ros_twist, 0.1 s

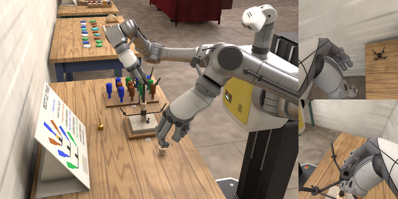R 484 -193 1026, -44 3 -90, 2 100 2, 20, tips 15 29 134, 27 65 136, 7 67 135, -11 47 60. L 529 383 1127, 7 -16 -98, -91 -43 0, 43, tips 14 -21 134, 26 -80 136, 7 -80 135, -11 -44 71. Base. Camera 738 970 1577, -21 -85 -48, -97 23 1

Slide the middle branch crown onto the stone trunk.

right_twist: {linear: {x: 0.001, y: -0.006, z: -0.120}, angular: {x: 0.00, y: 0.00, z: 0.00}}
right_gripper: {position: 0.005}
right_thumb: {thumb_x: 0.000, thumb_y: 0.000, thumb_z: 0.000}
right_index: {index_x: 0.000, index_y: 0.000, index_z: 0.000}
right_middle: {middle_x: 0.000, middle_y: 0.000, middle_z: 0.000}
right_ring: {ring_x: 0.000, ring_y: 0.000, ring_z: 0.000}
left_twist: {linear: {x: 0.002, y: 0.004, z: -0.002}, angular: {x: 0.00, y: 0.00, z: 0.00}}
left_gripper: {position: 0.043}
left_thumb: {thumb_x: 0.000, thumb_y: 0.000, thumb_z: 0.000}
left_index: {index_x: 0.000, index_y: 0.000, index_z: 0.000}
left_middle: {middle_x: 0.000, middle_y: 0.000, middle_z: 0.000}
left_ring: {ring_x: 0.000, ring_y: 0.000, ring_z: 0.000}
cmd_vel: {linear: {x: 0.000, y: 0.000}, angular: {z: 0.00}}
